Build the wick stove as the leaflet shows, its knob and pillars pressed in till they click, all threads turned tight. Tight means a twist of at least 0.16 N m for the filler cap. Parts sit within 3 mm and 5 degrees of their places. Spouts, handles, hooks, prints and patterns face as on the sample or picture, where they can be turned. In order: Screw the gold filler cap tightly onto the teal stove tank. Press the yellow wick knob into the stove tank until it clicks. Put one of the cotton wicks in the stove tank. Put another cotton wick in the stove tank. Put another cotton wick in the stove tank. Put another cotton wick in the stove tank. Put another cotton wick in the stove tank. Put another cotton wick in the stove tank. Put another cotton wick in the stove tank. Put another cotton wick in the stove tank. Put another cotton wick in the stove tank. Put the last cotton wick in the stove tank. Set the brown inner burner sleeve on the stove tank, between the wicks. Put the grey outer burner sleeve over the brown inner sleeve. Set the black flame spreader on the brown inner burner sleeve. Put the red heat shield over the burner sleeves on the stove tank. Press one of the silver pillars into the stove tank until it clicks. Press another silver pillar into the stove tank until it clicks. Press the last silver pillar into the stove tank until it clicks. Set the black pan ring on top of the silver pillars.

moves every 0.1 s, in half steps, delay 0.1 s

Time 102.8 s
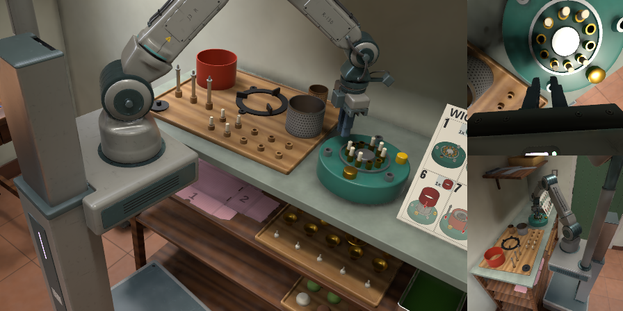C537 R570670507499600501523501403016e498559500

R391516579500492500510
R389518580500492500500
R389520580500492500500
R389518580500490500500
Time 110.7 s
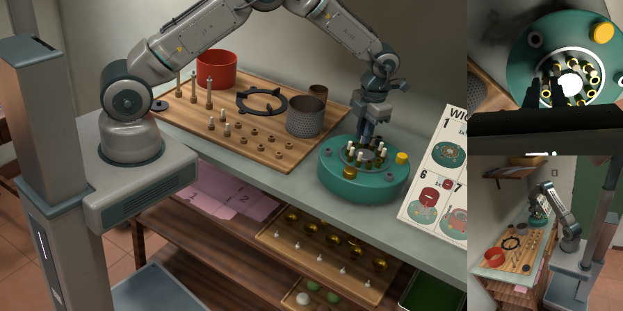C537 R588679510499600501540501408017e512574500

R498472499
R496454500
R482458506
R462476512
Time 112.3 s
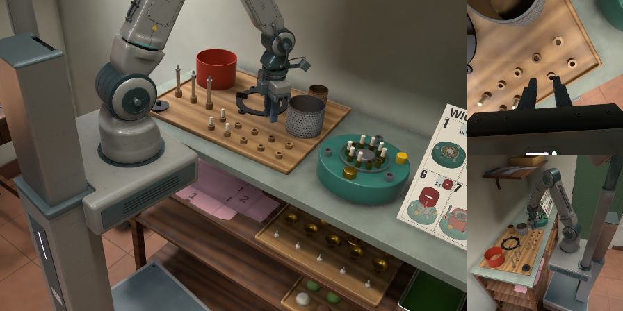C537 R523676531500600500540500408026e475547508

R391518537
R409520531
R438522521
R465518512
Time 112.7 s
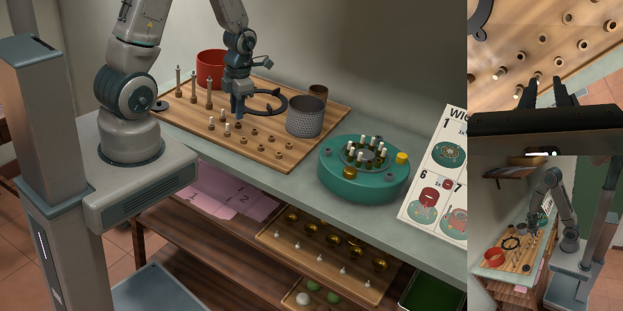C537 R500680539500600500540500408026e465544511

R487512506
R496504502500498500500
hold
hold
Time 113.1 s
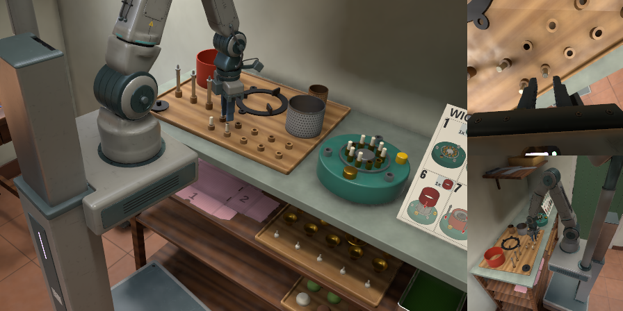C537 R496683540500600500540500408026e465545513

hold
R502508501
R503518499499502502500
R503532499
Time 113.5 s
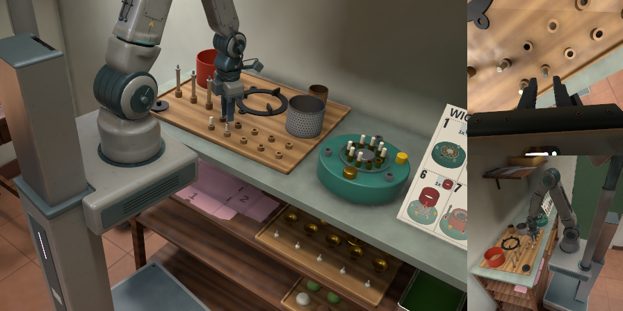C537 R496684540500600500541500409026e465545514

R500540500499500502500
R500536500
R500526500
R500514500
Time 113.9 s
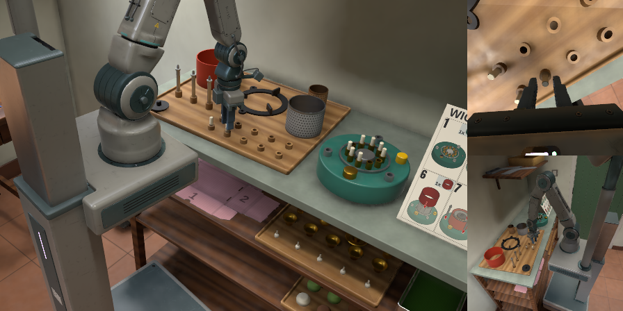C537 R496691540499600499540500408026e471549519

hold
hold
R500498500502500501482
hold
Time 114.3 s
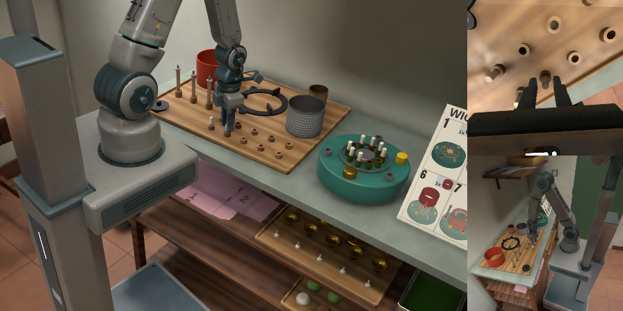C537 R496692540499600499540500408020e472550520

R501500498
hold
R500500500500500500497
R500500500
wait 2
R500474500
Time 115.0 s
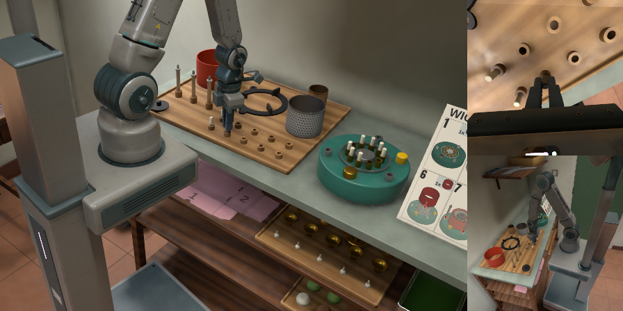C537 R496692540499600500540501408010e473550519

R504448498
R519438488
R541444478e475478464
R577454465e498488468
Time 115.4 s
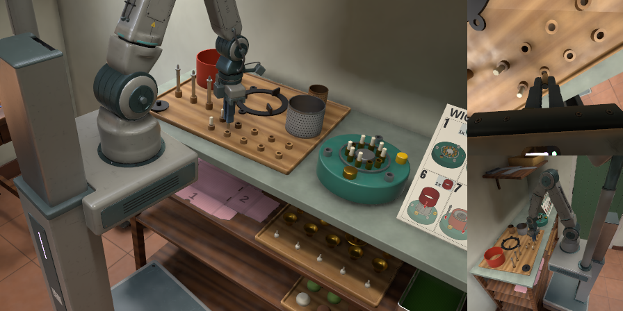C537 R497684540499600500540501408010e467546513

R602460454498500499500e520498470
R616468444
R619474443
R619478443
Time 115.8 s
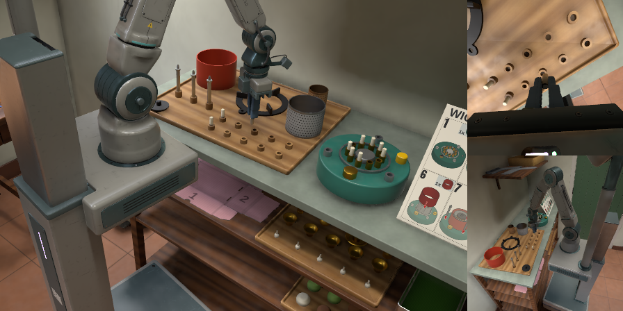C537 R517675531499600500540501408010e470544507

R620478444
R619478443
R618476440
R616476439
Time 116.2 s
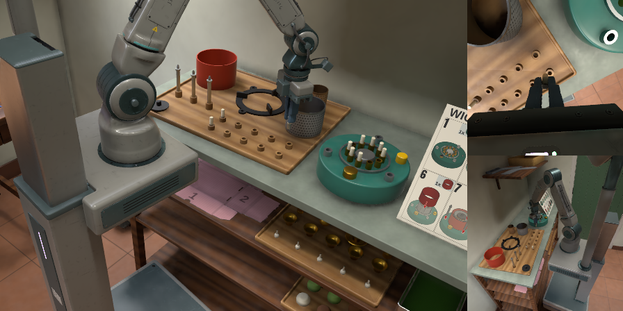C537 R542671519498600500540501408010e481549503

R614476436
R612478430
R608478425
R600480423500502500500
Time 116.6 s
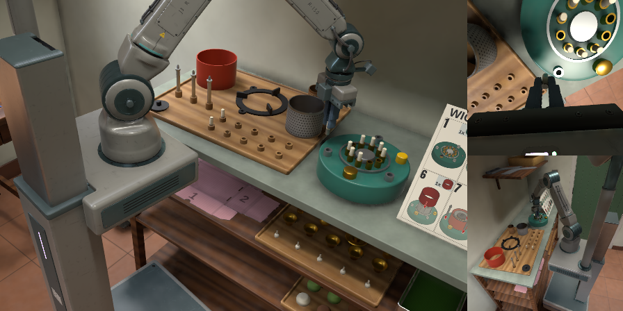C537 R566666506498600501540501409010e494555499

R590484421
R570508435
R548532452
R526542476
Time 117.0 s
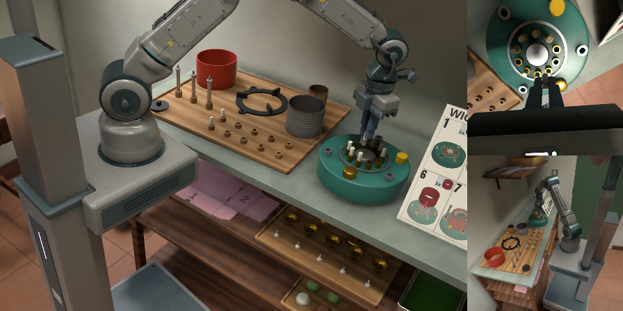C537 R585664490498600501540502408010e506565492

R511534490
R501520498
hold
hold
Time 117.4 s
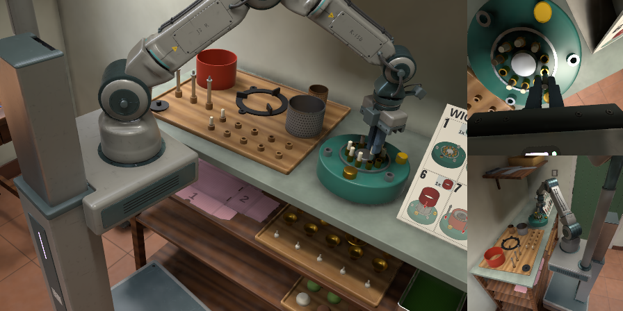C537 R588671487498600501540502408010e510570491

hold
hold
R501504503
R502508504
R502512504
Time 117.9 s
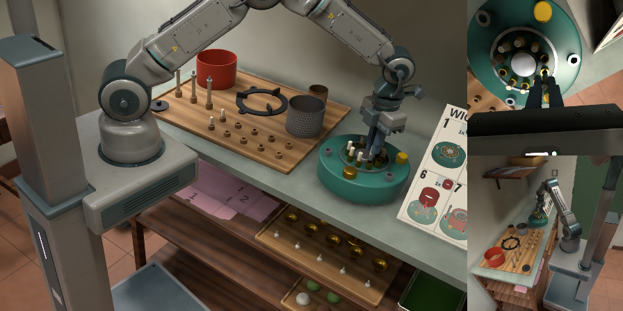C537 R588671487498600501540501408010e510570491

R502512501
R500512500
R500510500
R500512500
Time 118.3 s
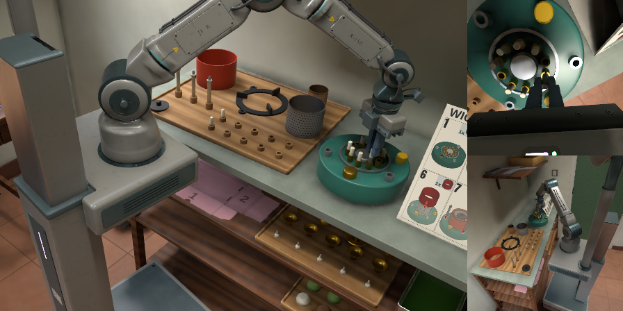C537 R588674488498600501540501408010e511571491

R500514500
R499516502
R499516502
R499516502
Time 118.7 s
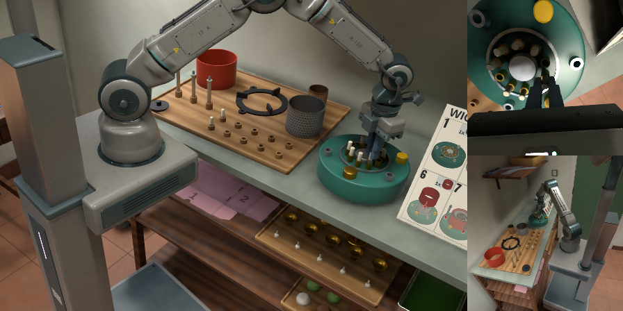C537 R588676487499600501540501408010e512572491

R500516500
R500516500
hold
hold
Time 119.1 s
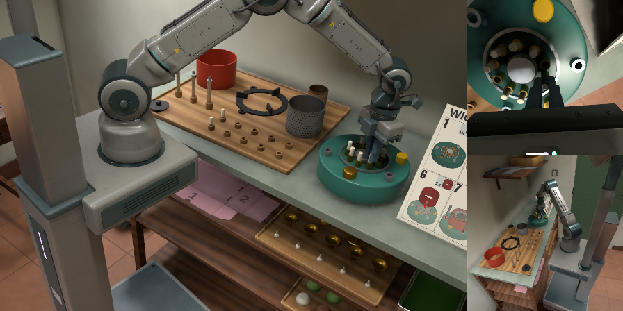C537 R588678487499600501540501408010e513573491

R499504502500500500507
R500502500
R500500500
R500492500
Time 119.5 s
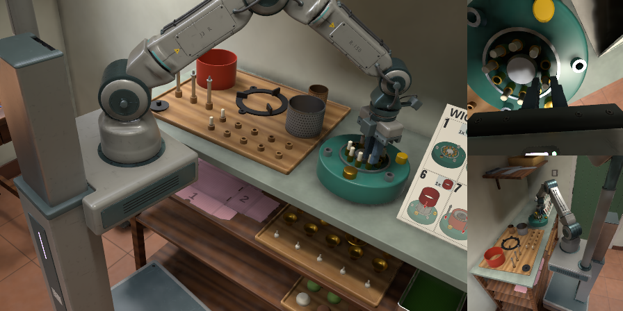C537 R588679488499600501540501408017e513573491

R500472500
R496454502
R484458511
R467476524
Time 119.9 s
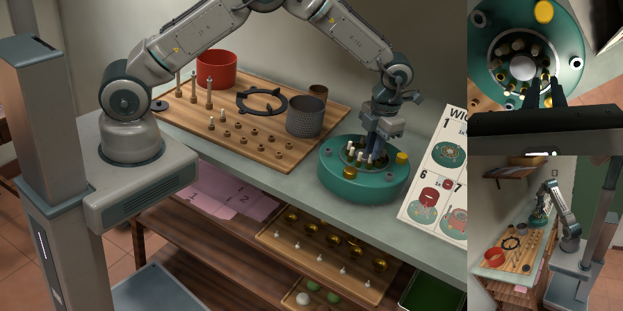C537 R588673488499600501540501408017e511571491

R445492544
R424500559
R408506571
R401510575500498500509
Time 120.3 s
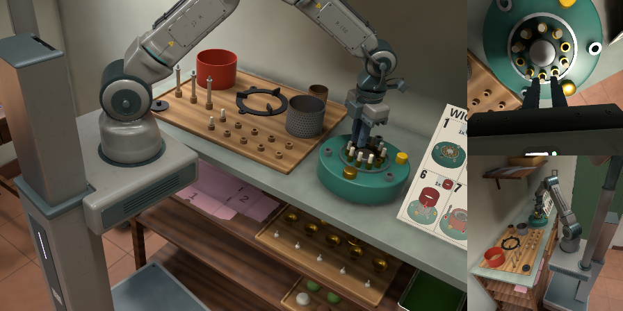C537 R577670496499600501540501408017e503563495

R399512579
R399512579500500500500
R399512579
R400514577
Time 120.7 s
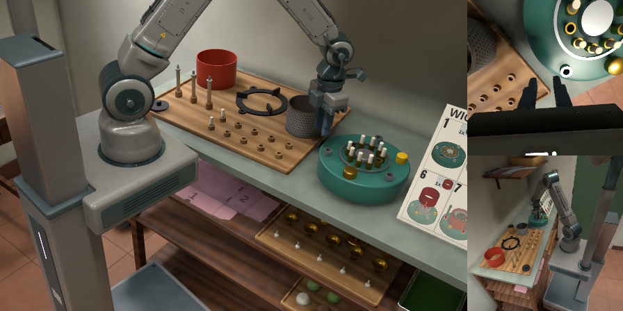C537 R557672512499600500540500408026e491554502

R400514577
R399512579
R400512580501500498500
R399512579
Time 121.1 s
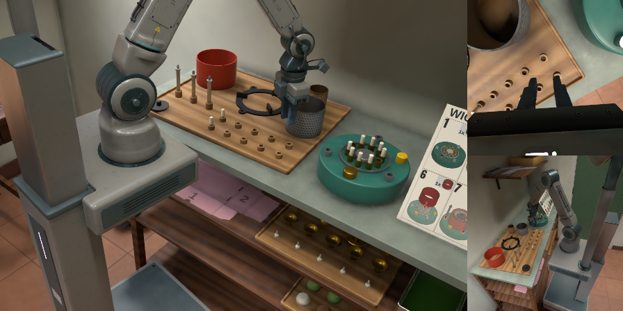C537 R535675528500600500540500408026e480549508

R400512577
R400512577
R399514579
R401514578502498501500
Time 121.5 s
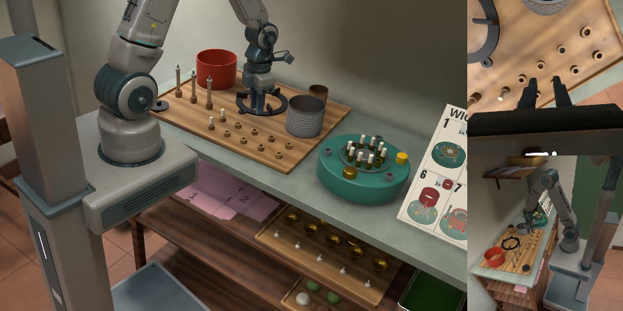C537 R514677544501600500540499408026e470547514

R412516568
R426518556
R449518537
R470516522
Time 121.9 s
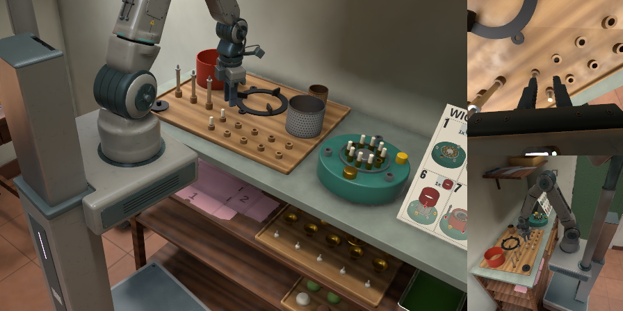C537 R496681558501600500541500409026e463547522

R489510510
hold
hold
hold
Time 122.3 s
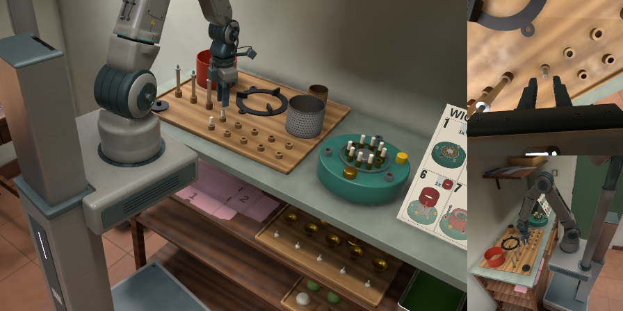C537 R492683561501600500540500409026e462548525

R501508498499500502500
R503518499498500503500
R502532501
R502538501
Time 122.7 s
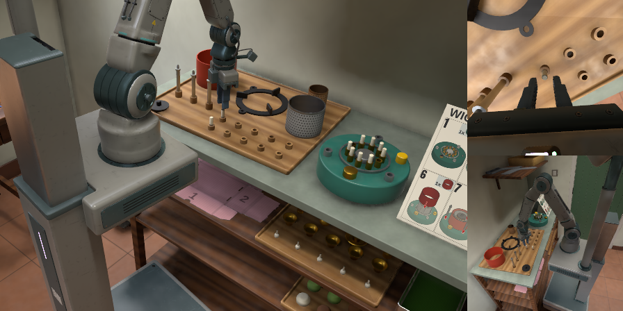C537 R492686561499600499540500409026e463550526

R500534500
R500524500
R500512500
hold
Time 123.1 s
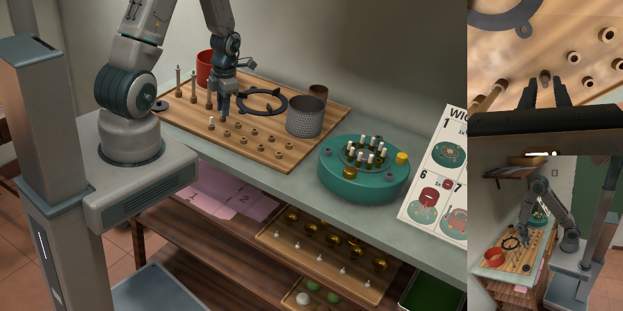C537 R492692561499600499540499409026e467553530

hold
R500500500499500502482
hold
hold
hold
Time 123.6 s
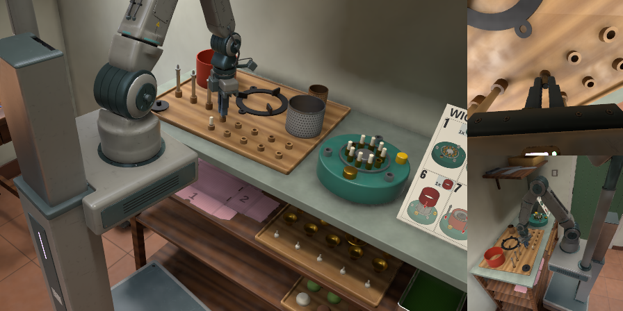C537 R492692561498600499540499409010e467554531

hold
R500500500500500500497
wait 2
R500474500
R504450498
R517448487
R539462474
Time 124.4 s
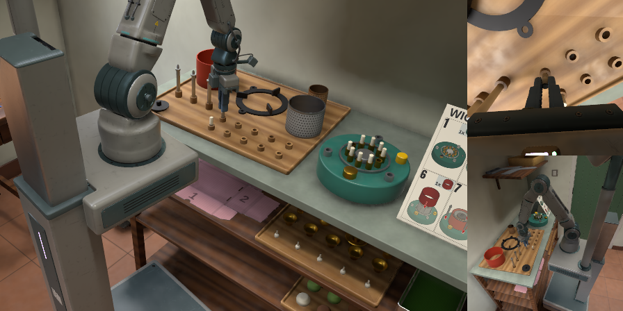C537 R492687561498600499540499409010e465551527

R573470457
R595472443
R609474432
R617476430501502498500
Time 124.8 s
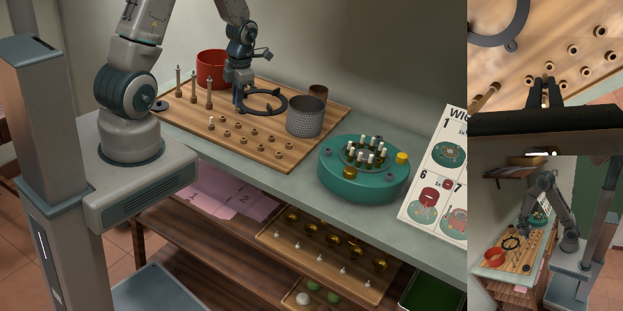C537 R505680553498600499541500409010e468548519

R618476429
R618476429
R618476429
R617476430
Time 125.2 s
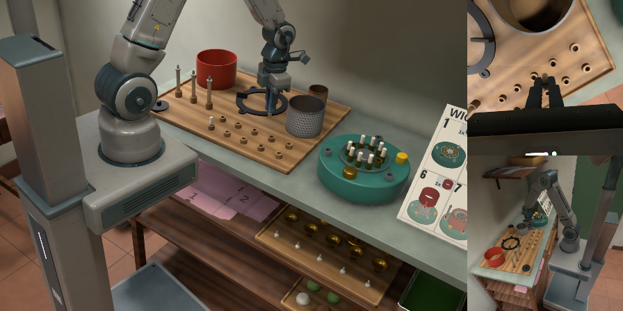C537 R530675539498600500540501408010e478549512

R614478427
R614476427
R614476424
R610476422
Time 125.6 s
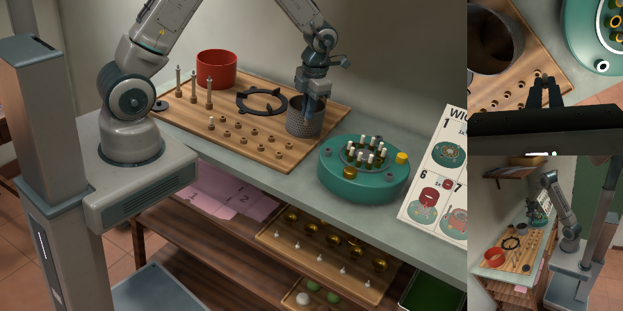C537 R554670524498600500540501408010e489554506

R608476418
R606476414
R600478408
R591484408
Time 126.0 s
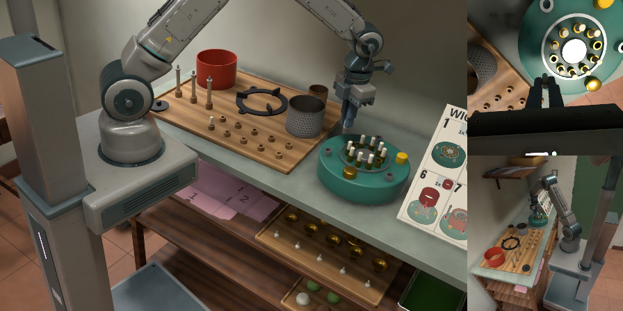C537 R577665507498600500540501408010e501562499

R572506420
R552530441
R530540469
R513536489
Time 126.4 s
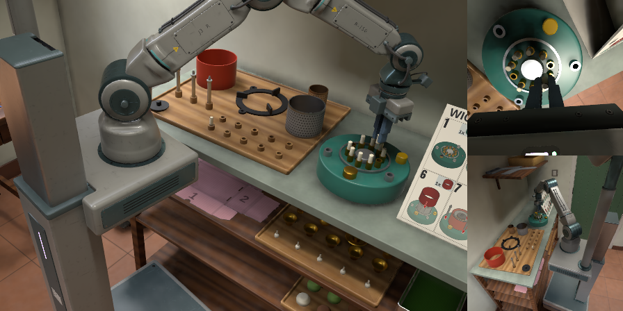C537 R593666490498600501540502408010e512572492

R503520499
R498508499
hold
hold
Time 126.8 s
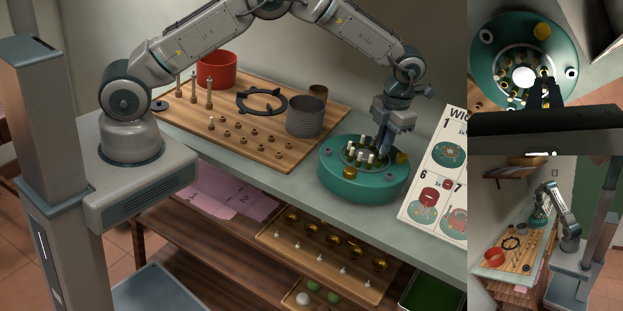C537 R594671489498600501540501408010e514575491

hold
R501502503
R502506504
R501510505
R501512503
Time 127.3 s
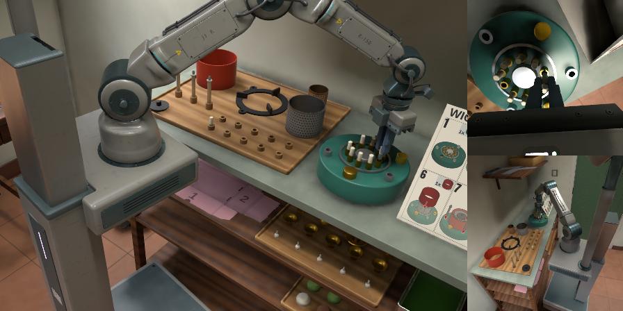C537 R595672489499600501540501408010e515575491

R499512502
R500512500
R500512500
R500512500
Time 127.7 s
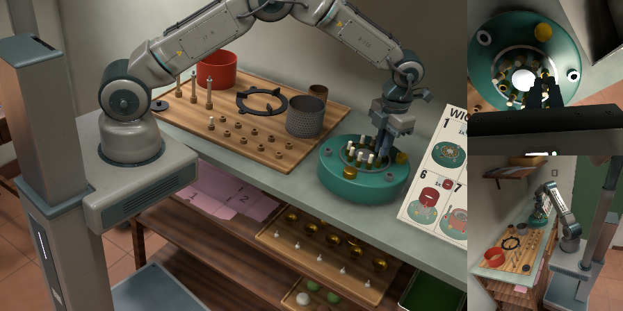C537 R595674490499600501540501408010e515576491

R500514500
R500516500
R500516500
R500516500
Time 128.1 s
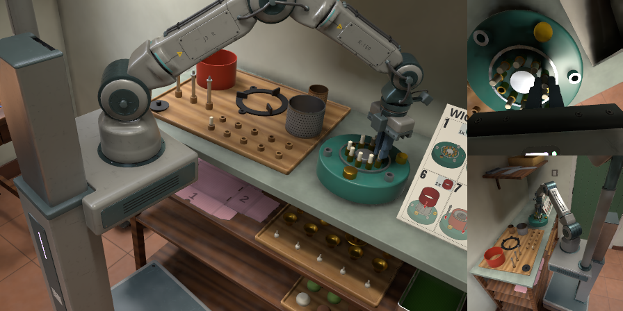C537 R595676489499600501540501408010e516577491

R500516500
hold
hold
R500504500500500500507
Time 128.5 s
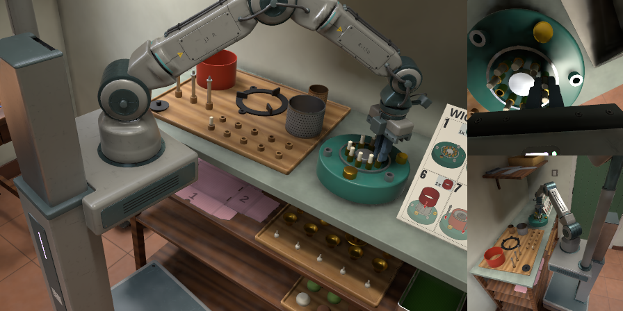C537 R595678489499600501540501408010e516578491

R500502500
R500500500
R500496500
R500476500
R496454502
R482456510
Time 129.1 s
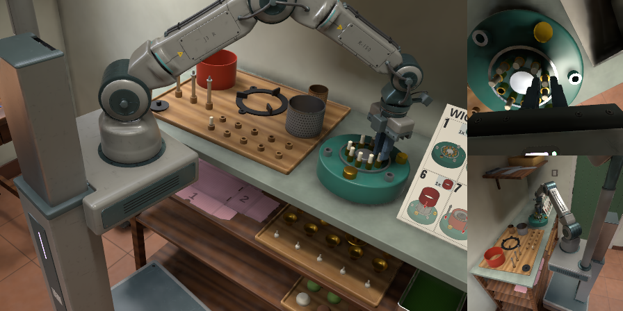C537 R595675490499600501540501408017e516577491

R463474519
R436492536
R412500549
R392506559
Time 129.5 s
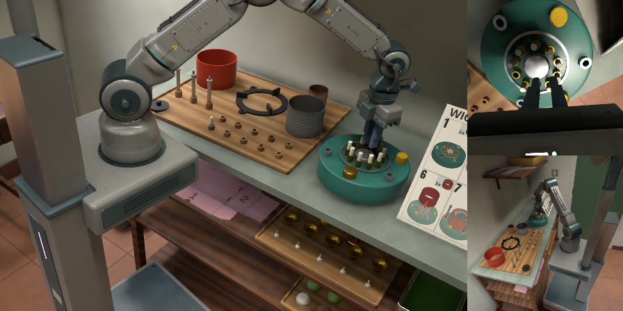C537 R585670495499600501540501408017e509569493

R386510562500500500509
R385512563
R385512563
R385512563
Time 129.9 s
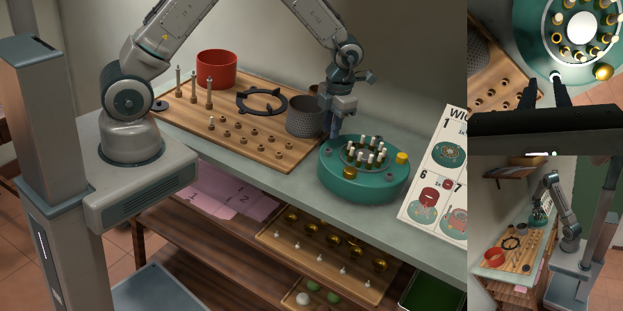C537 R561672508500600500540500408026e495557499

R385512563
R386512562
R386514562
R385514563
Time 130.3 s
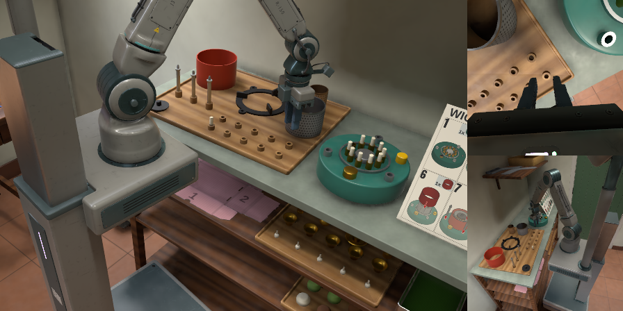C537 R537675520500600500540500408026e482549504

R385512563
R385512563
R385512563
R385512563503498499500
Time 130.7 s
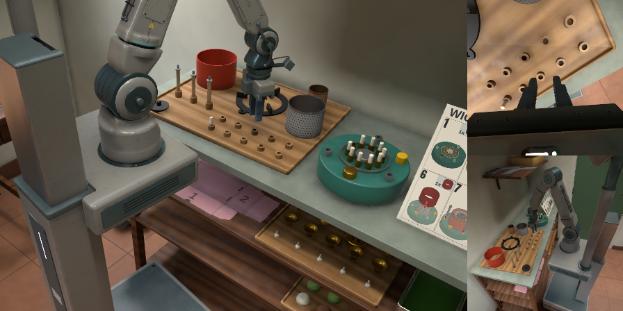C537 R513677534500600499540500408026e471545508

R386512562
R397516555
R413518548
R441520532
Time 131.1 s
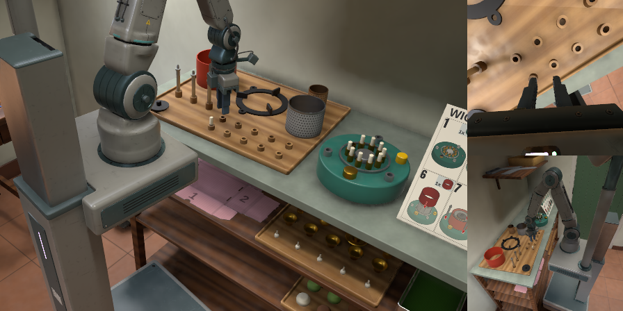C537 R490680546501600500540500409026e461543513

R468518518
R489510507
R496504502
hold
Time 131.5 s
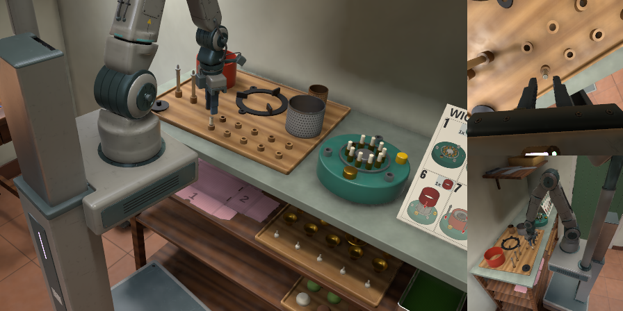C537 R484683549500600500540500408026e459544517

hold
hold
R500508500499500502500
R501518498498500503500
R503530499
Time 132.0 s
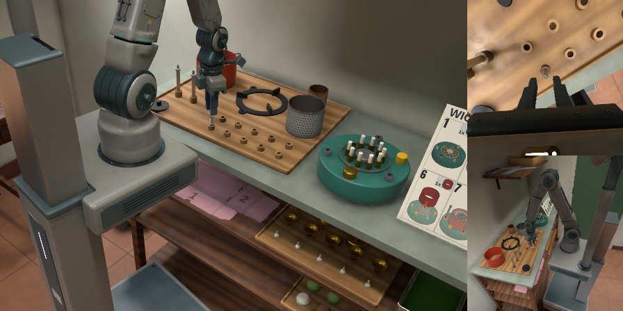C537 R484684549500600500540500408026e459545518

R502538501
R500534500
R500524500
R500512500
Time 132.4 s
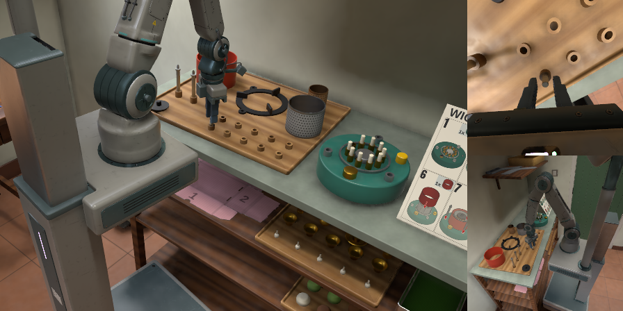C537 R484691549499600499540500408026e464549524

R500504500500500500500
hold
R500500500500500500482
hold
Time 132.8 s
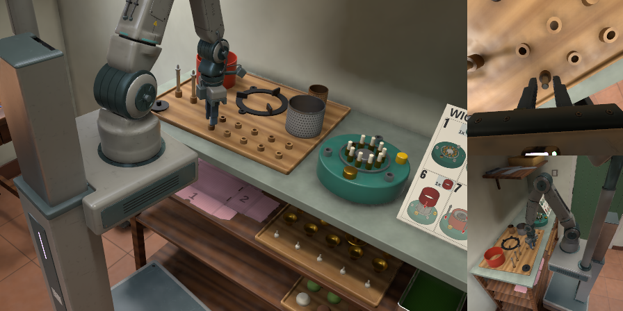C537 R484692549499600499540500408026e465550525

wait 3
R500500500500500500497
hold
hold
R501474498
R504450498
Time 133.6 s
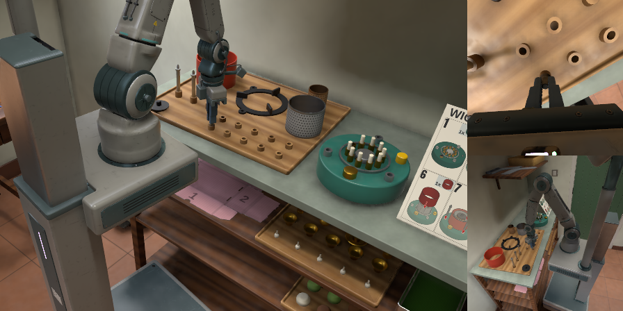C537 R484692549499600499540500408010e465550525

R515448490
R535464484
R566476472
R589478461
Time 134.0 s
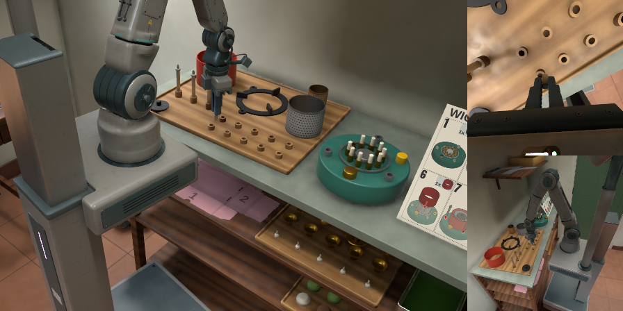C537 R489682547499600499540500408010e461545517

R605478454
R612480451
R614484450
R615484448
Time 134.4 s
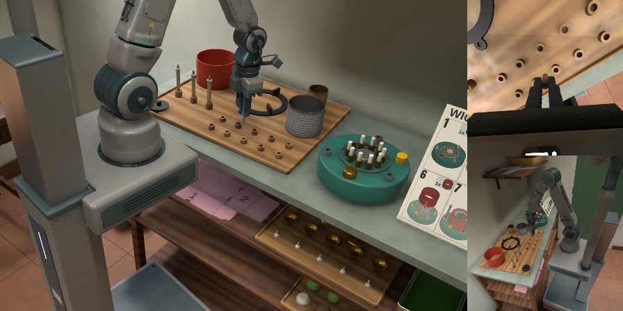C537 R511678537498600500540501408010e469545511

R615482448
R616482451
R614482450
R614482450
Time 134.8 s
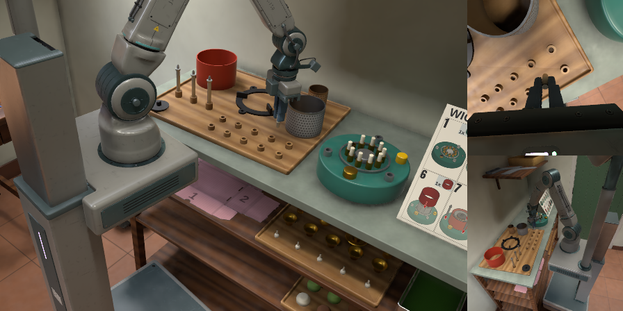C537 R535675527498600500540501409010e479548507

R614482450
R614482450
R614484450499502497500
R613484452
